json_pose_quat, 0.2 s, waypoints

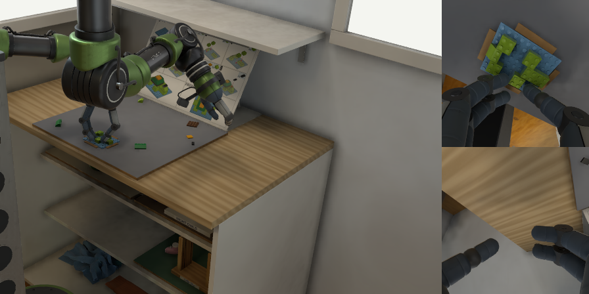R 472 -248 140, 45 -21 -87, 42 91 0, 35, tips 0 -27 129, 12 26 130, -12 26 130. L 310 59 36, -18 0 -98, 43 -90 -8, 15, tips 0 18 146, 12 -16 147, -12 -13 146. Base. Camera -642 -1063 779, 71 53 -46, 62 -78 8
{"right": {"position": [0.472, -0.248, 0.140], "rotation": [0.252, 0.210, 0.943, -0.053], "gripper": 0.035, "thumb": [0.000, -0.027, 0.129], "index": [0.012, 0.026, 0.130], "middle": [-0.012, 0.026, 0.130]}, "left": {"position": [0.310, 0.059, 0.036], "rotation": [0.019, -0.971, -0.224, 0.086], "gripper": 0.015, "thumb": [0.000, 0.018, 0.146], "index": [0.012, -0.016, 0.147], "middle": [-0.012, -0.013, 0.146]}, "base": [0.000, 0.000, 0.000]}

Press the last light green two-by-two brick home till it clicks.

{"right": {"gripper": 0.036, "middle": [-0.012, 0.026, 0.131]}, "left": {"position": [0.311, 0.070, 0.048], "rotation": [0.018, -0.982, -0.177, 0.069], "gripper": 0.016, "thumb": [0.000, 0.017, 0.146], "index": [0.012, -0.016, 0.146], "middle": [-0.012, -0.014, 0.147]}}
